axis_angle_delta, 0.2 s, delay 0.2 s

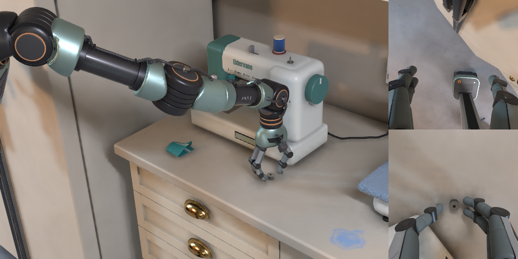R 292 -747 23, 0 0 -100, -37 93 0, 36, tips 0 -27 145, 12 26 147, -12 26 147. L 657 236 144, 0 0 -100, 0 -100 0, 126, tips 0 75 145, 12 -74 147, -12 -74 147. Camera -1183 -598 1015, 87 3 -50, 0 -100 -7

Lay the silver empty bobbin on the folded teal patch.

right position: -0.1 0.1 -0.5; rotation: -0.98 -0.13 -0.11 0.2; gripper: 3.6; thumb: 0.0 -0.1 0.0; index: 0.0 0.0 0.0; middle: 0.0 0.0 0.0
left position: -0.1 0.1 0.0; rotation: -0.70 -0.71 0.00 0.1
